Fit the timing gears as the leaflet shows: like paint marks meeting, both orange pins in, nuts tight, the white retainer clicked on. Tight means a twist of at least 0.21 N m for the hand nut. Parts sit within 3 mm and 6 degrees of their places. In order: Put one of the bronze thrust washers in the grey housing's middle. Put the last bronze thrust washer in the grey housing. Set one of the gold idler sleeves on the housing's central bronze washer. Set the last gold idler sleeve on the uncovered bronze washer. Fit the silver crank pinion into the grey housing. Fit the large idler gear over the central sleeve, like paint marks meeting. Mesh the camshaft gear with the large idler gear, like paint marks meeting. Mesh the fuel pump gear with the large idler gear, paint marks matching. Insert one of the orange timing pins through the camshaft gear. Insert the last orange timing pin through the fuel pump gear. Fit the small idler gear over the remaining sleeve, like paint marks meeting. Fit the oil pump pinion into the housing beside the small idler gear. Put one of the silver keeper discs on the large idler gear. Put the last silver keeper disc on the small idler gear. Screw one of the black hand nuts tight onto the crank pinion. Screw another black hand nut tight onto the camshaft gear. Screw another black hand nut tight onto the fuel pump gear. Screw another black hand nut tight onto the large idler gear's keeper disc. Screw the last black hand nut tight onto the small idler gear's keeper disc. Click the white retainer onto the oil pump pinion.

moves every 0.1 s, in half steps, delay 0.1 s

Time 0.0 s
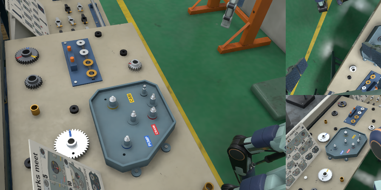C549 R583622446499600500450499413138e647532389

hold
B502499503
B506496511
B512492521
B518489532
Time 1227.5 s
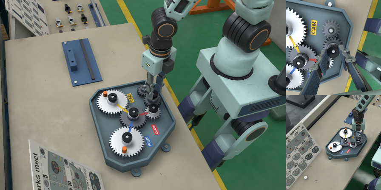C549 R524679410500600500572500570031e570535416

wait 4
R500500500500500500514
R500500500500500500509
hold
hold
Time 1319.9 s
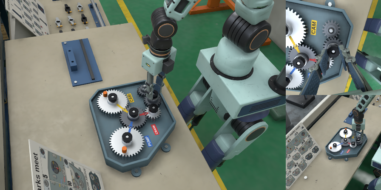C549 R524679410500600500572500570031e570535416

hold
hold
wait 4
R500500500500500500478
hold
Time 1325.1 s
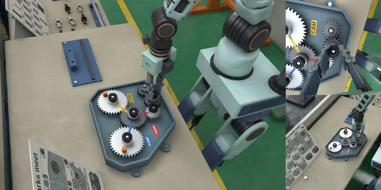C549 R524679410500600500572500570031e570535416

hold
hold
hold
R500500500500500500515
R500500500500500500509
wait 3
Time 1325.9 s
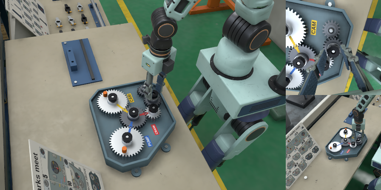C549 R524679410500600500572500570041e570535416

hold
hold
hold
R500500500500500500478
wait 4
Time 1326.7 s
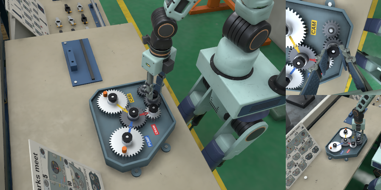C549 R524679410500600500572500570032e570535417

hold
hold
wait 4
R500500500500500500515
R500500500500500500509
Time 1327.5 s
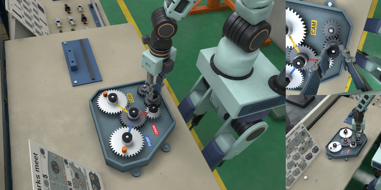C549 R524679410500600500572500570031e570535416

hold
hold
hold
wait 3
R500500500500500500478
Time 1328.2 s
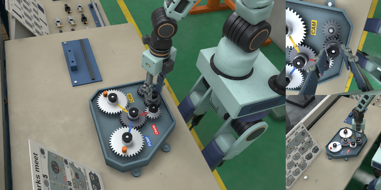C549 R524679410500600500572500570041e570535416

hold
hold
hold
hold
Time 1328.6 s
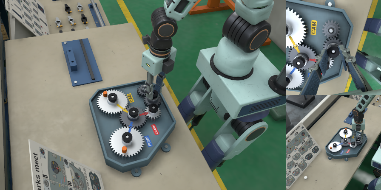C549 R524679410500600500572500570032e570535416

hold
hold
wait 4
R500500500500500500514
R500500500500500500509
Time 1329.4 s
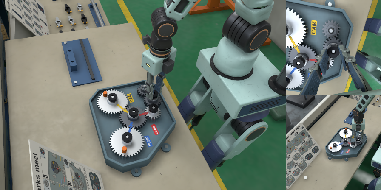C549 R524679410500600500572500570031e570535416

hold
hold
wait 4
R500500500500500500478
hold
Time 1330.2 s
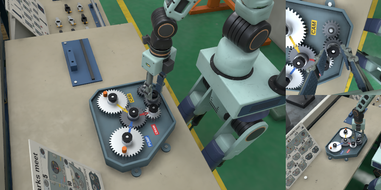C549 R524679410500600500572500570041e570535416

hold
hold
hold
hold
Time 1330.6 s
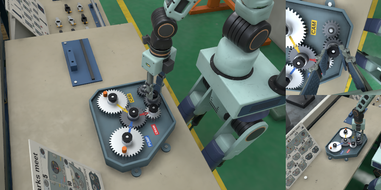C549 R524679410500600500572500570032e570535416

hold
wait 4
R500500500500500500515
R500500500500500500509
hold
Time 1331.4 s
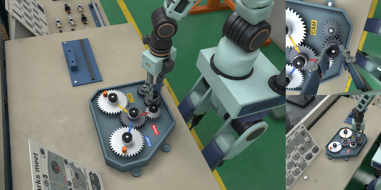C549 R524679410500600500572500570035e570535416

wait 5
R500500500500500500478
hold
hold
hold
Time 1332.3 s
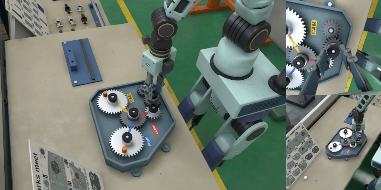C549 R524679410500600500572500570033e570535416

hold
hold
hold
hold
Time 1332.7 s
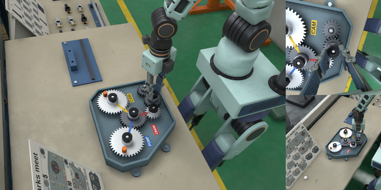C549 R524679410500600500572500570031e570535416

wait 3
R500500500500500500514
R500500500500500500509
hold
hold
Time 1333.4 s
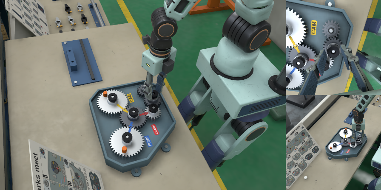C549 R524679410500600500572500570040e570535416

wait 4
R500500500500500500478
hold
hold
hold
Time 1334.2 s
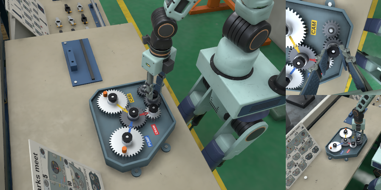C549 R524679410500600500572500570032e570535416

hold
hold
hold
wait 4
R500500500500500500515
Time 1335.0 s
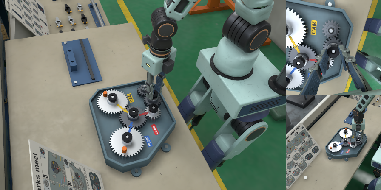C549 R524679410500600500572500570031e570535416

R500500500500500500509
hold
hold
hold
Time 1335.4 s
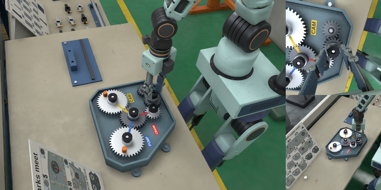C549 R524679410500600500572500570040e570535416

hold
hold
hold
R500500500500500500478
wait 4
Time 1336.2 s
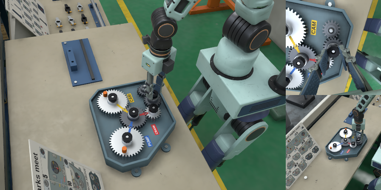C549 R524679410500600500572500570032e570535416

hold
hold
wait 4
R500500500500500500514
R500500500500500500509
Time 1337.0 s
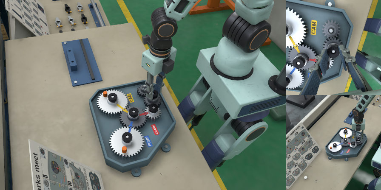C549 R524679410500600500572500570031e570535416

hold
hold
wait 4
R500500500500500500478
hold
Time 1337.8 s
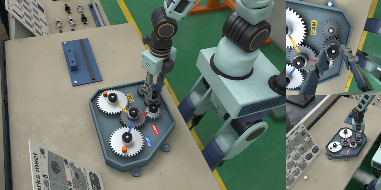C549 R524679410500600500572500570041e570535416

hold
hold
hold
hold
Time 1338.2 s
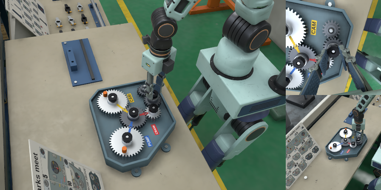C549 R524679410500600500572500570032e570535416

hold
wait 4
R500500500500500500515
R500500500500500500509
hold
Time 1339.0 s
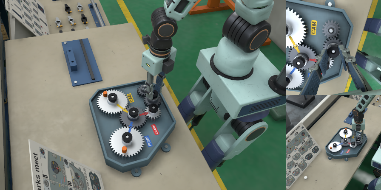C549 R524679410500600500572500570034e570535416

hold
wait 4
R500500500500500500478
hold
hold
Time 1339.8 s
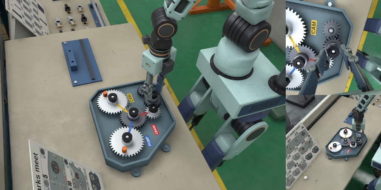C549 R524679410500600500572500570039e570535416

hold
hold
hold
hold
